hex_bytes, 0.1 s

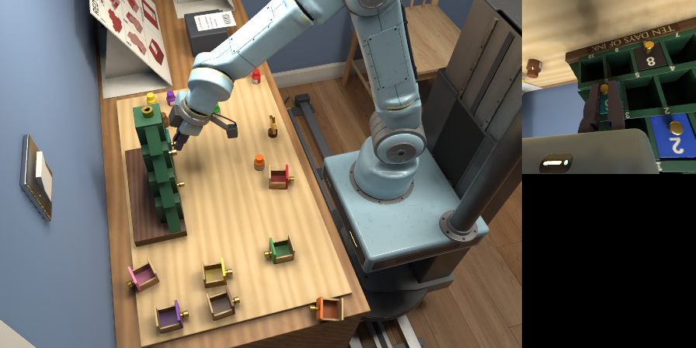R -180 756 664, -46 88 -10, 22 0 -98, 11. Camera 1678, 0 79 61, 100 0 0

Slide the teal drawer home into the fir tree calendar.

7E880080D7F180B808FFF
